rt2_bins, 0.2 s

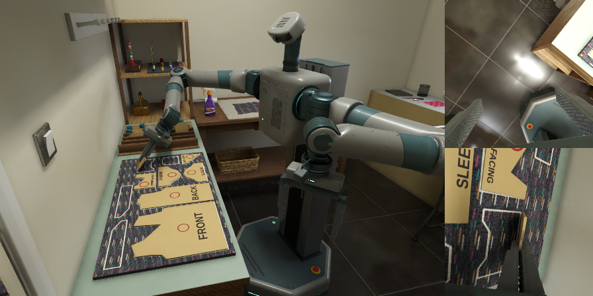R 660 -289 51, 60 -12 -79, 77 -16 61, 3. L 334 512 173, 0 0 -100, 57 -82 0, 128. Base. Camera 760 949 679, -35 -83 -44, -92 39 -1

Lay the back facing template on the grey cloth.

0 128 128 128 128 128 128 207 128 128 128 128 128 128 0 128 128 128
